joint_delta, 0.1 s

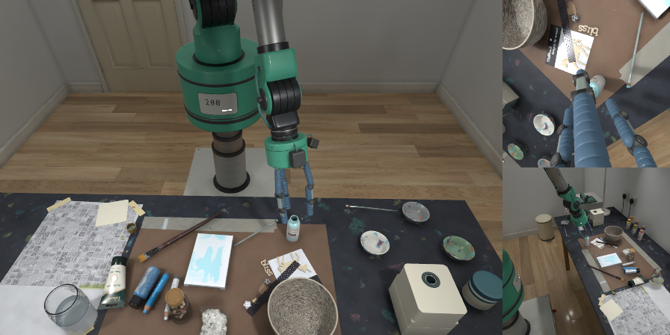R joints -22 9 48 97 -1 3 31, 659 257 113, 36 15 -92, -9 -98 -19, 66. Torso joints 147. Camera 1183 185 750, -73 -5 -68, -4 100 -2

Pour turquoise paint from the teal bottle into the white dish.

R501521513490501474498500
